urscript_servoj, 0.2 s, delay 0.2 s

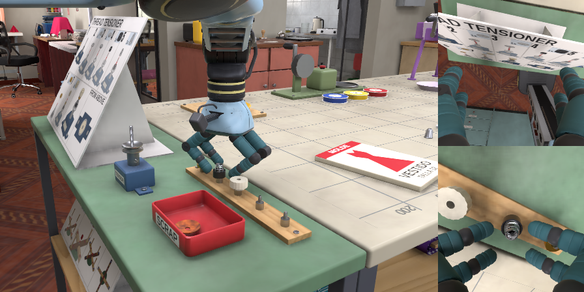R joints 94 16 -112 68 102 -72 -60, 554 -83 11, 0 0 -100, -34 94 0, 33, tips 18 -25 109, 19 25 109, -19 24 109, -19 -24 109. L joints 144 42 -130 75 -55 101 -67, 498 313 330, 0 0 -100, 0 -100 0, 112, tips 19 66 131, 19 -66 131, -19 -66 131, -19 66 131. Torso joints 643. Camera 151 -556 272, 60 73 -32, 77 -63 0
servoj([1.6418, 0.2804, -1.9550, 1.1902, 1.7738, -1.2585, -1.0500]) # right
rq_move(180) # right
set_thumb([0.018, -0.025, 0.109]) # right
set_index([0.019, 0.025, 0.109]) # right
set_middle([-0.019, 0.024, 0.109]) # right
set_ring([-0.019, -0.024, 0.109]) # right
servoj([2.5108, 0.7340, -2.2655, 1.3064, -0.9521, 1.7637, -1.1779]) # left
rq_move(0) # left
set_thumb([0.019, 0.066, 0.131]) # left
set_index([0.019, -0.066, 0.131]) # left
set_middle([-0.019, -0.066, 0.131]) # left
set_ring([-0.019, 0.066, 0.131]) # left
set_torso([0.643])

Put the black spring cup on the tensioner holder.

servoj([1.6410, 0.2806, -1.9557, 1.1906, 1.7724, -1.2564, -1.0493]) # right
rq_move(202) # right
set_thumb([0.018, -0.020, 0.109]) # right
set_index([0.019, 0.020, 0.109]) # right
set_middle([-0.019, 0.019, 0.109]) # right
set_ring([-0.019, -0.019, 0.109]) # right
